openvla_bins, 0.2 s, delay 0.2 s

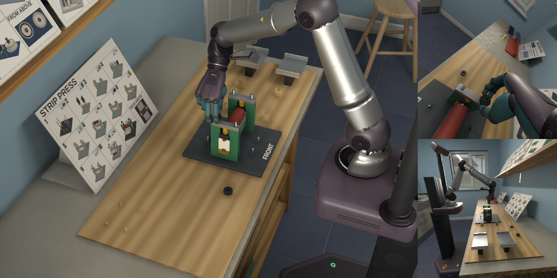R 22 -69 1688, 3 76 65, -36 62 -70, 21, tips 15 29 124, 24 66 125, 6 65 124, -10 43 56, -22 42 51. Base. Camera 1237, 0 -75 -66

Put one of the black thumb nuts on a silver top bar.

128 128 128 128 128 128 138 128 118 129 128 136 129 128 135 129 128 127 131 128 126 132 128 128 128
